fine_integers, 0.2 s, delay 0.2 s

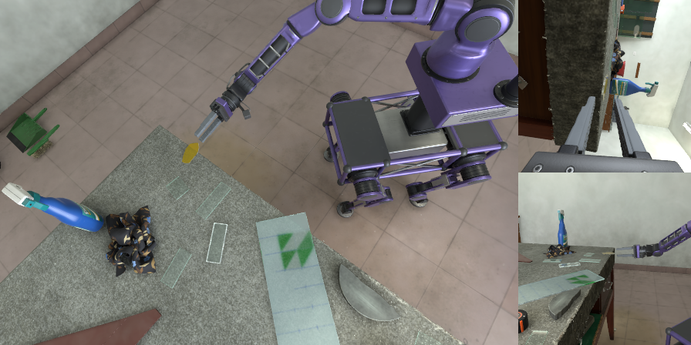R 804 48 10, 71 69 -12, 9 8 99, 32. Camera 589 554 787, 4 -40 -91, -99 12 -10
80437,4829,1008,7917,18667,16576,3188

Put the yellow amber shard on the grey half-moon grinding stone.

82029,6526,269,6840,18226,17971,2387
